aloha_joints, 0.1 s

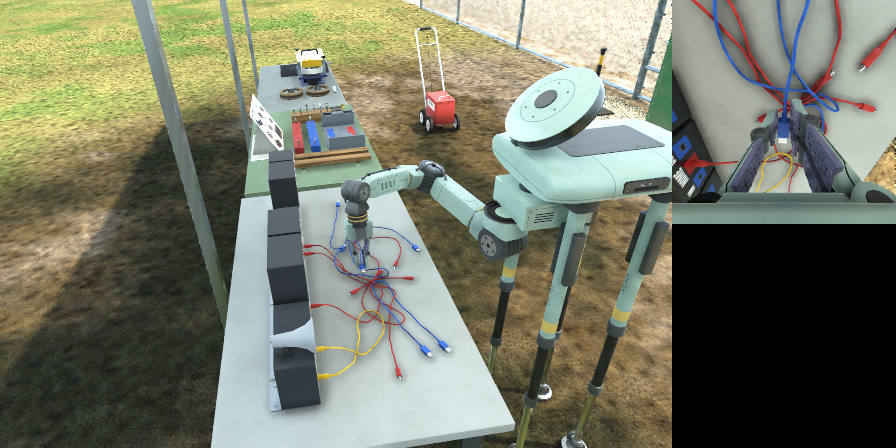R joints 72 101 -73 108 112 -98 -51, 655 -97 912, -1 12 -99, -100 -3 0, 15. Torso joints 572. Base. Camera 821 1087 1808, -7 -85 -53, -99 12 -7
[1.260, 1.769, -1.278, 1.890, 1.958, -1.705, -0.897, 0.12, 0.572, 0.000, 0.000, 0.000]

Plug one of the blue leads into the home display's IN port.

[1.216, 1.812, -1.310, 1.845, 1.961, -1.643, -0.644, 0.07, 0.571, 0.000, 0.000, 0.000]
